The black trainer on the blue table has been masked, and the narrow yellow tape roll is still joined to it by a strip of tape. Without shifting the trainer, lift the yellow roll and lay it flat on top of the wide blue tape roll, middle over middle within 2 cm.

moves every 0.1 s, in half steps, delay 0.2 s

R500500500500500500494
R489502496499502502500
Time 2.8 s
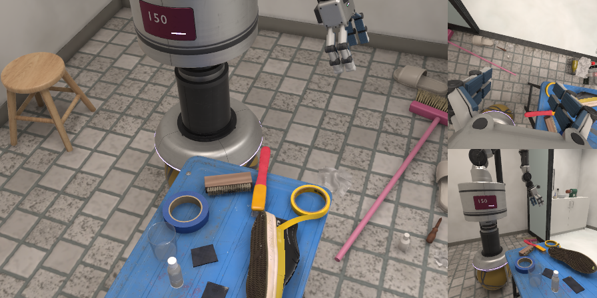C545 R570674499535591478458495409120e535534520

R473508487499504508488
R449514476500506515500
R430518466501510520491
R413522459504512523500
R404526455507514526489
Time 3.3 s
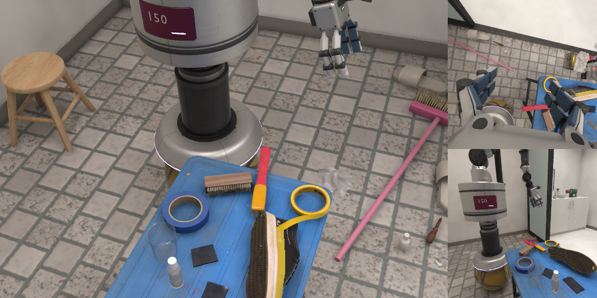C545 R561676495526594477455491411105e533535517

R401528452511516526500
R396528452515520523490
R398528453518522516500
R399528456522526509500
R423522467517520505500
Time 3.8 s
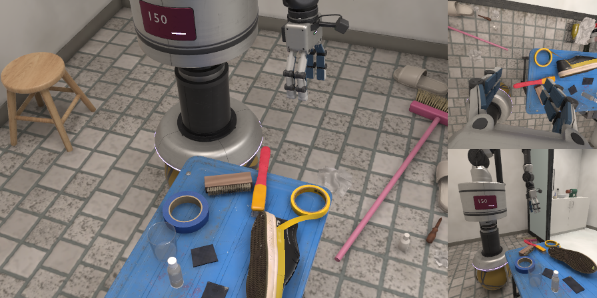C545 R536682483506599485444491418088e524538502

R459512484510512502500
hold
R499502502499500502494
R494502498499502502500
R490504494502504501500
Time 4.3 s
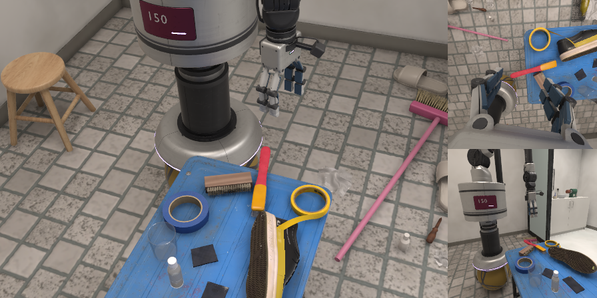C545 R527685479503600493437497423088e517540494

R483504493504506500500
R481504493504506500500
R481504493505506498500
R484506492503506497500
R485506490503506497500
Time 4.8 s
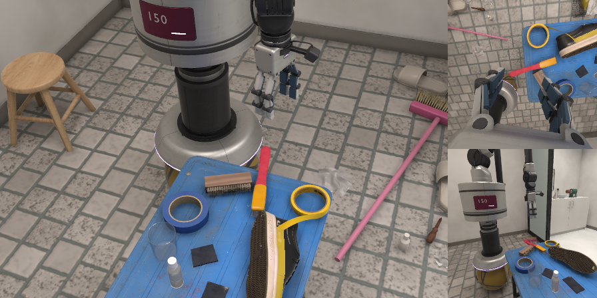C545 R523686478503600496433499425082e513541492

R483506493503506497500
R481504493504506495500
R478506491504508495493
R461512480506516490500
R440520472508524484487
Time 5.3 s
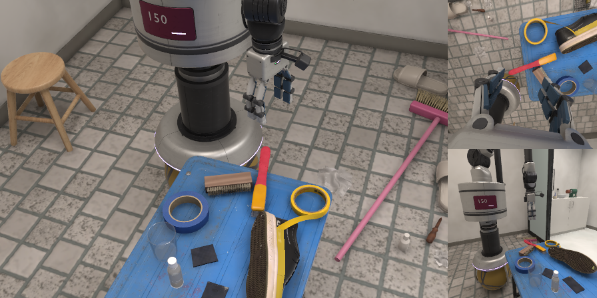C545 R518687475505600500429504429081e508542488

R427522462509530478500
R425522462505530476493
R427522462499528476500
R426524460494528478490
R424526459488530480500
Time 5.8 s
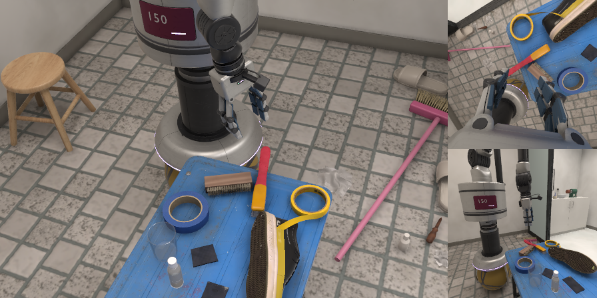C545 R502693467523597502417521448062e485549477

R420526458483530483490
R416528456479528487500
R413532453475526492490
R410538451470522499500
R408542451469520507494
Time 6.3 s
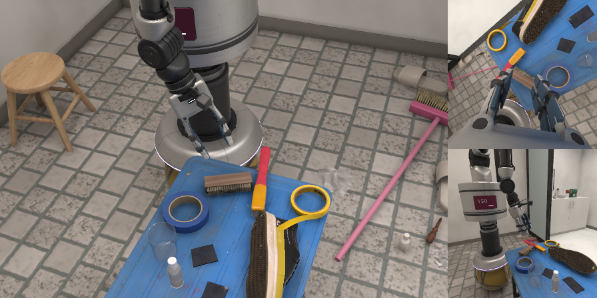C545 R482700456535592481410527466045e460559472

R410544451469516513500
R420546453471512519500
R432550460477508521500
R447550466482506519500
R467546476487502516500
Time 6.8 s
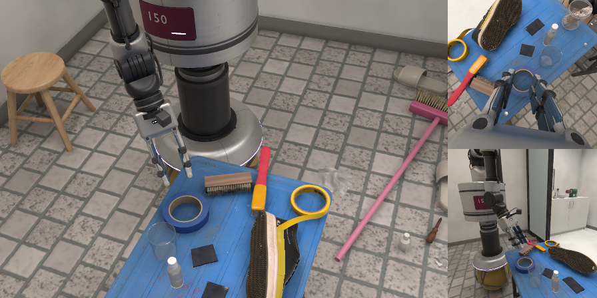C545 R461711445522587455404510473039e446573472

R482538484491500512500
R497524492
R501510496499500504500
R503502499
hold
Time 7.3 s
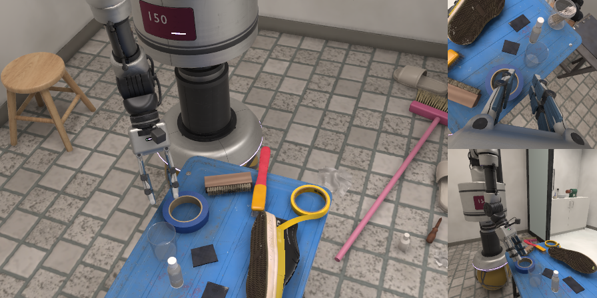C545 R455719441514585449404500474039e446582471

hold
hold
R501518496
R501538492
R500556489
R500558489
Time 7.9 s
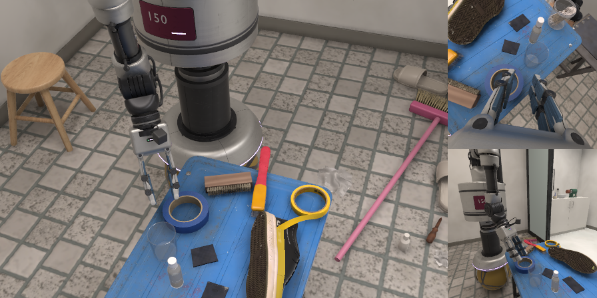C545 R456721440514585449404500474039e446586471

R500552494
R501538496
R501520498
hold
hold
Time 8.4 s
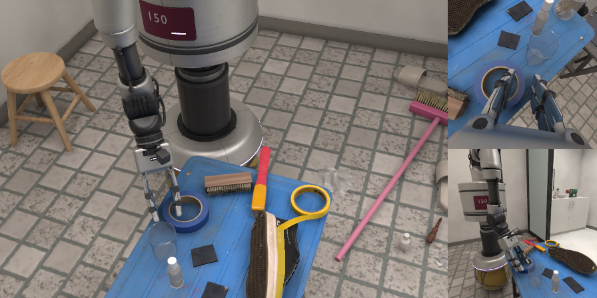C545 R456733438514585449404500474040e447597472

R500500500500500500473
hold
hold
hold
hold
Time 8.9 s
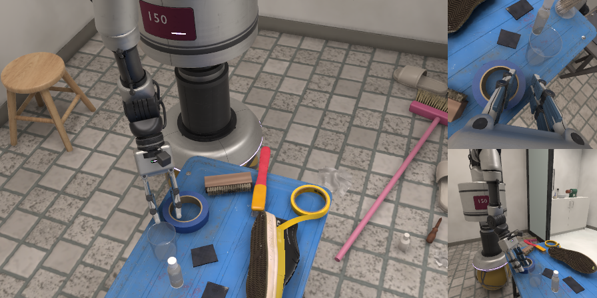C545 R456734438514585449404500474029e447597472

hold
hold
hold
R500500500500500500493
R500500500500500500504
hold
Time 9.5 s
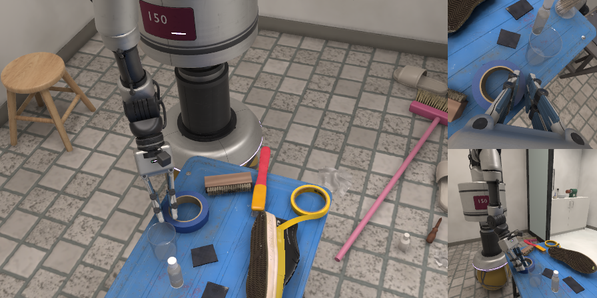C545 R456734438514585449404500474018e447597472

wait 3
R514490497500498500500
R529484492500496500500
R545486485500494500500
R551498486501494498500
R541508488
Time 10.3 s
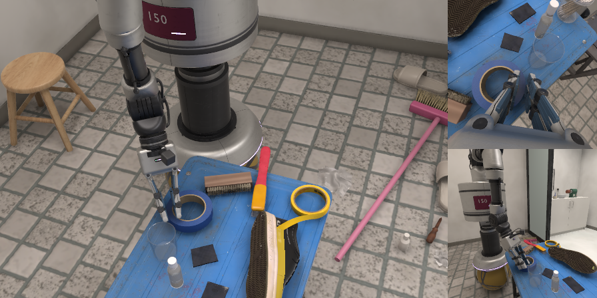C545 R461732437515585449404500471018e451595470

R528512494500496500500
R514510497
R505504498500500500513
hold
R499500502
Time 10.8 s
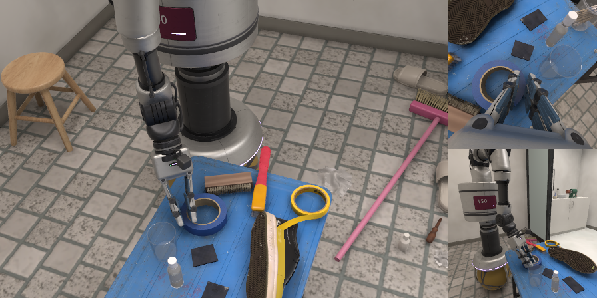C545 R467734435516585450405500469019e457597469

hold
hold
hold
R503482499
R506462500
R518436498500498500500
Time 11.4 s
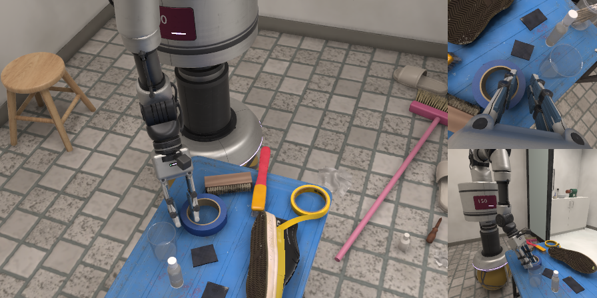C545 R467734435516585450405500469031e457596469

R532424502500496500500
R551414501500488500500
R568416503500482500500
R583424503500476500500
R595438505501474498500
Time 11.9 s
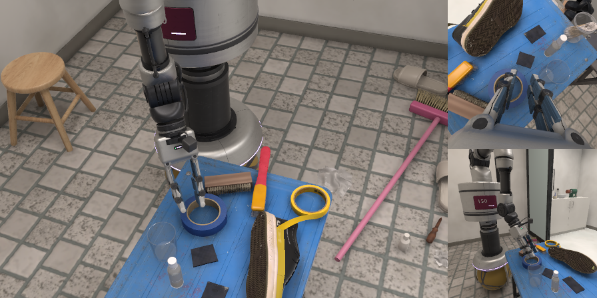C545 R475716436518585451406500465031e464577468

R603452506501470498500
R607464508500470500500
R612478506498468499500
R614494506501466498500
R609514507501468498500
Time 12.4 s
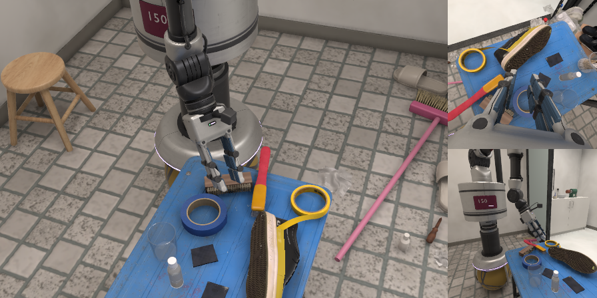C545 R499703437529585456417500444031e482566470

R607530506500470500500
R598546509500474500500
R584556505501476498503
R563562504501482498503
R549560502499488497500
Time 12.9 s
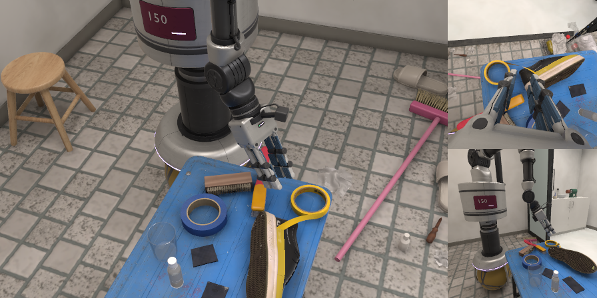C545 R525709439539585465434500425031e498575472

R535552503498494499500
R521540502
R511524500
hold
hold
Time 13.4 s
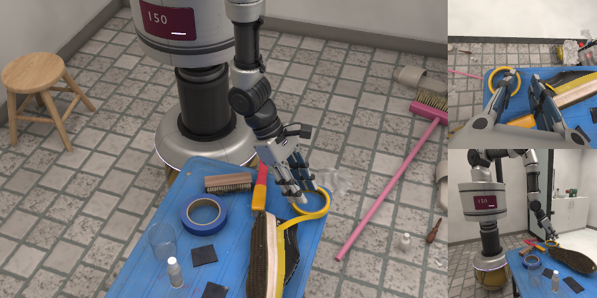C545 R535722439542585468440500420034e503587473

R499500502
hold
hold
R505516498
R509532495
R511548494
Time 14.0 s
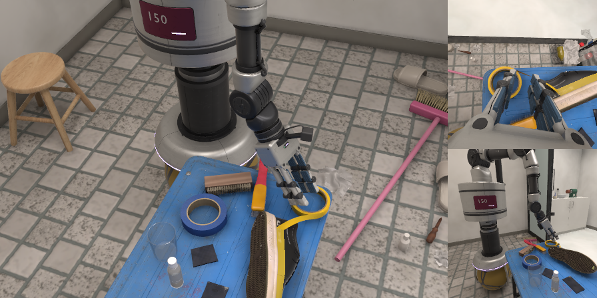C545 R535723439542585468440500420034e504588473

R509548495
R505544498
R503534499
R501520498
hold
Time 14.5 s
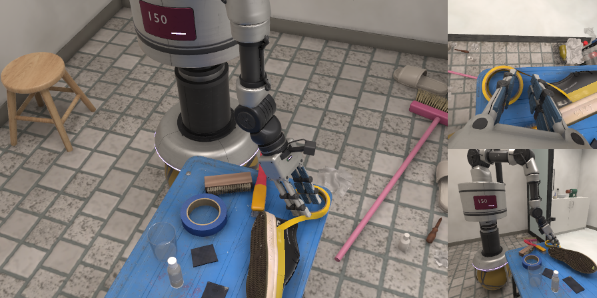C545 R538734438542585468440500420034e504599475

hold
R500498500500500500473
hold
R500500500
hold
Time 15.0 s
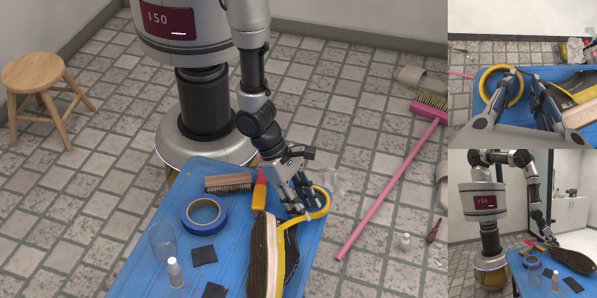C545 R538735438542585468440500420031e504600475

hold
hold
hold
hold
hold
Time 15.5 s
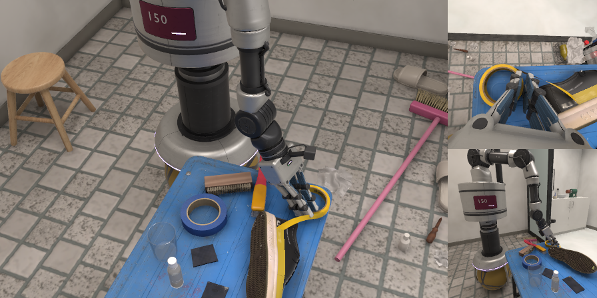C545 R538735438542585468440500420010e504601475

hold
R495482502
R486462503
R468442505500498500500
R451436509500496500500
R434438510500492500500
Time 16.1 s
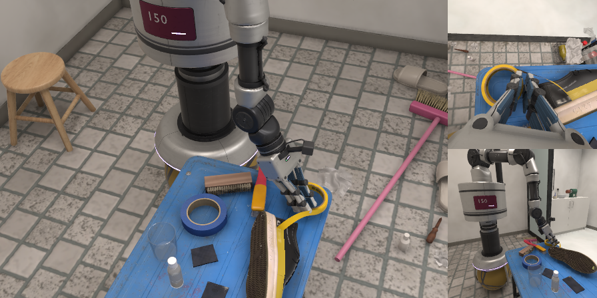C545 R535729439542585468440500420009e502594473

R421444510502488501500
R414452505503486499500
R409460501501486498500
R405470495500484500500
R405478486500484500500
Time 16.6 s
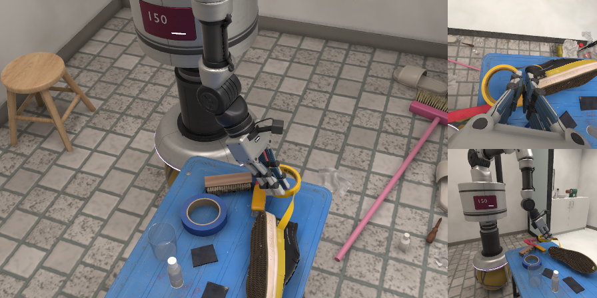C545 R516715440545585472448500415009e485579469

R406494476502484501500
R406508471502486501500
R411524469500488500500
R418532468500490500500
R428538469500492500500
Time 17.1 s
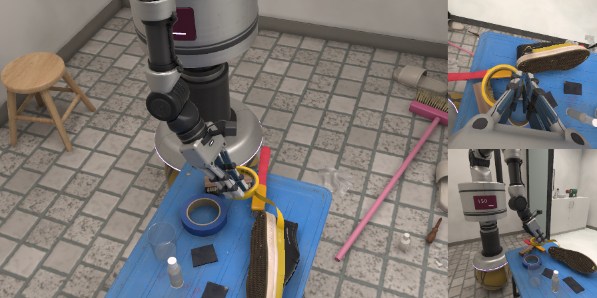C545 R492715435549585478459500409009e463580468

R439536474
R455530482
R469522486499500502500
R482514491
hold
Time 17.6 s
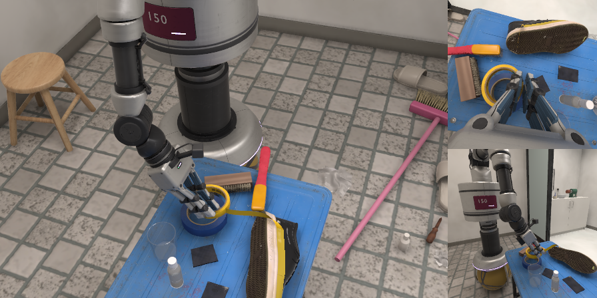C545 R479723429550585480463500407009e453591470

R498502499
hold
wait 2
R500510500
R500522500
R500528500
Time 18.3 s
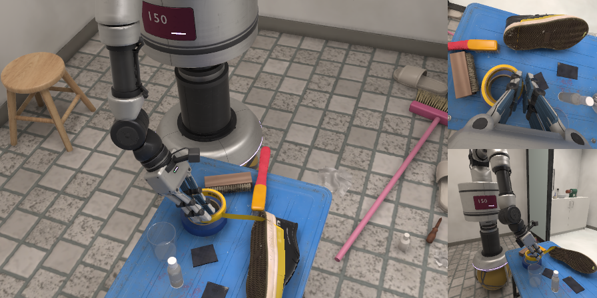C545 R478724429549585480462500407009e452593470

R500524500
R500514500
R499506502500500500517
hold
hold
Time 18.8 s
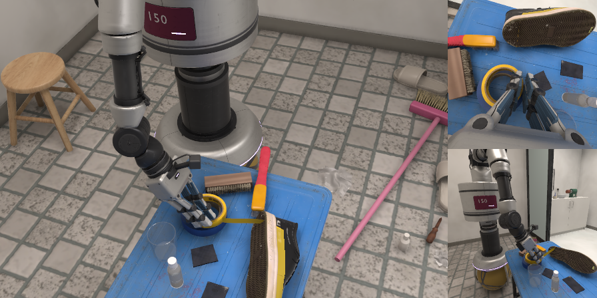C545 R478729429549585480463500407009e453598470

hold
hold
hold
hold
hold
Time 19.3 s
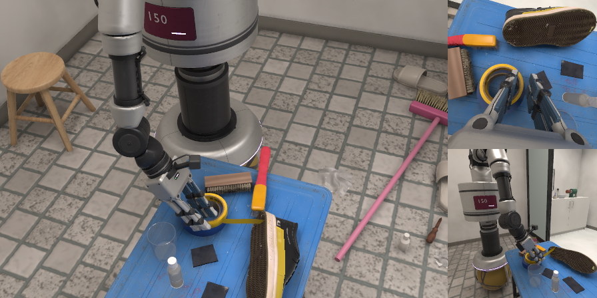C545 R477729429549585480463500407026e452598470

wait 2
R500486500
R497466501
R493442502
R490428504500500500513
R482416508
R477408510501500498530
